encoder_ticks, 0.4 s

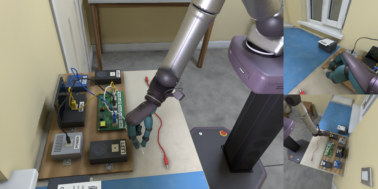R joints -27 56 -8 108 -38 -45 53, 516 286 70, -2 49 -87, 91 37 18, 0, tips 15 35 124, 16 57 126, 7 44 67, -10 40 59, -21 40 54. Torso joints 710. Base. Camera 545 690 656, -5 -74 -68, -100 4 3
1745,2689,1956,3280,1613,1541,2646,0,15,35,124,16,57,126,7,44,67,-10,40,59,-21,40,54,710,0,0,2048

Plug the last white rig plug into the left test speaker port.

1629,2664,1836,3284,1618,1505,2365,0,17,45,121,18,46,122,7,44,64,-11,42,57,-21,41,52,710,0,0,2048
